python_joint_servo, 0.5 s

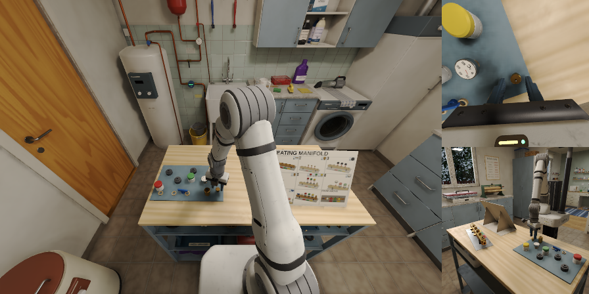R joints -23 33 124 0 23 42, 458 169 51, 0 0 -100, -32 -95 0, 40. Torso joints 575. Base. Head 0 42. Camera 7 150 753, 74 0 -67, 0 -100 0
arm.servo_j([-0.401, 0.577, 2.158, 0.003, 0.403, 0.725])
arm.gripper.move(0.040)
torso.move(0.575)
base.move(0.000, 0.000, 0.000)
head.move(0.001, 0.734)

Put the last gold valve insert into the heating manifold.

arm.servo_j([-0.400, 0.613, 2.158, 0.004, 0.366, 0.723])
arm.gripper.move(0.000)
